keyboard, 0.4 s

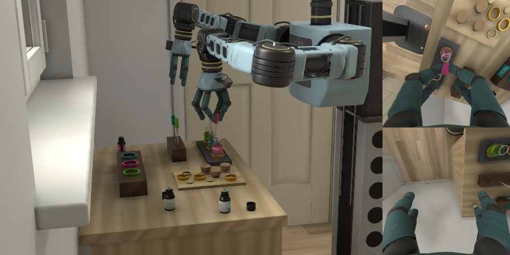R -57 319 1815, -17 99 -1, 7 0 -100, 112, tips 19 -66 131, 19 66 131, -19 66 131, -19 -66 131. L 51 383 1530, 0 100 5, -86 2 -51, 6, tips 19 10 130, 19 -12 132, -19 -24 131, -19 24 131. Base. Camera 522, -1 26 96, 100 3 0

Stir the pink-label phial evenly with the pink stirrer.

R> a1 f1 w2 L> a1 r2 w6 i8 l1 x6
